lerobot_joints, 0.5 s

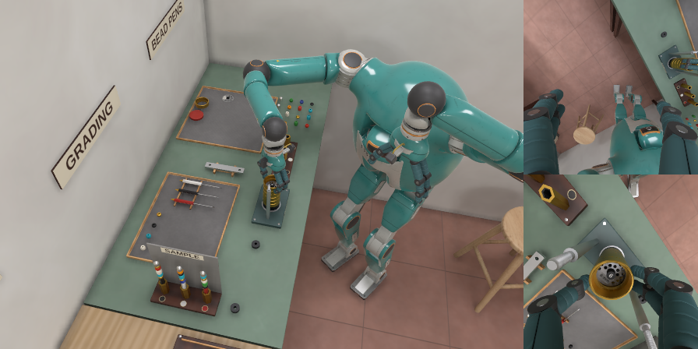R joints 96 59 -65 103 92 -94 -23, 489 -152 134, 0 0 -100, 2 100 0, 53, tips 0 -35 146, 12 35 147, -12 34 147. L joints 142 72 -80 87 -56 115 -36, 431 218 444, 0 0 -100, 0 -100 0, 126, tips 0 75 145, 12 -74 147, -12 -74 147. Torso joints 436. Base. Camera 1127 515 1222, -44 -49 -75, -76 65 2
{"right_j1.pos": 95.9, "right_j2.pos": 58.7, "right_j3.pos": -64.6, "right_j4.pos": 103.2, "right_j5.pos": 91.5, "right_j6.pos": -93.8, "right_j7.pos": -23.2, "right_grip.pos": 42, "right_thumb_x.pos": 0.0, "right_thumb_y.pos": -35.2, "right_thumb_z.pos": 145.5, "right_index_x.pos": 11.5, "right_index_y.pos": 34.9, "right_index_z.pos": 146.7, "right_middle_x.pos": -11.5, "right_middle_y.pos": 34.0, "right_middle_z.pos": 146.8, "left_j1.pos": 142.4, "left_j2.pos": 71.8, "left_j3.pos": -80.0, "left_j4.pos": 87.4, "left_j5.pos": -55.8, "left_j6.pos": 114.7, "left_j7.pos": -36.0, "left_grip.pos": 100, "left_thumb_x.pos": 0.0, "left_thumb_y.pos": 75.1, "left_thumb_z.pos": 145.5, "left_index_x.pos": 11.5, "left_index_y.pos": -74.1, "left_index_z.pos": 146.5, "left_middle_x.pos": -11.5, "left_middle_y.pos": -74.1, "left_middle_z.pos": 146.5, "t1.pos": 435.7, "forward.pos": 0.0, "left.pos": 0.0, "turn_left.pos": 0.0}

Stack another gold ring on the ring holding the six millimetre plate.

{"right_j1.pos": 95.8, "right_j2.pos": 58.7, "right_j3.pos": -64.7, "right_j4.pos": 103.2, "right_j5.pos": 91.4, "right_j6.pos": -93.6, "right_j7.pos": -23.2, "right_grip.pos": 49, "right_thumb_x.pos": 0.0, "right_thumb_y.pos": -40.8, "right_thumb_z.pos": 145.4, "right_index_x.pos": 11.5, "right_index_y.pos": 40.0, "right_index_z.pos": 146.6, "right_middle_x.pos": -11.5, "right_middle_y.pos": 39.1, "right_middle_z.pos": 146.7, "left_j1.pos": 142.4, "left_j2.pos": 71.8, "left_j3.pos": -80.0, "left_j4.pos": 87.3, "left_j5.pos": -55.8, "left_j6.pos": 114.7, "left_j7.pos": -36.0, "left_grip.pos": 100, "left_thumb_x.pos": 0.0, "left_thumb_y.pos": 75.1, "left_thumb_z.pos": 145.5, "left_index_x.pos": 11.5, "left_index_y.pos": -74.1, "left_index_z.pos": 146.5, "left_middle_x.pos": -11.5, "left_middle_y.pos": -74.1, "left_middle_z.pos": 146.5, "t1.pos": 435.6, "forward.pos": 0.0, "left.pos": 0.0, "turn_left.pos": 0.0}
